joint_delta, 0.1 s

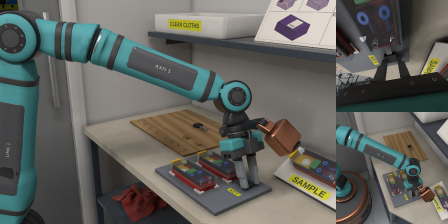R joints 35 5 107 -20 58 66, 575 -436 31, -1 -35 -94, 100 -2 0, 29. Camera -48 -973 482, 54 78 -31, 82 -57 -2

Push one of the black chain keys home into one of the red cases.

R495497504499500506492
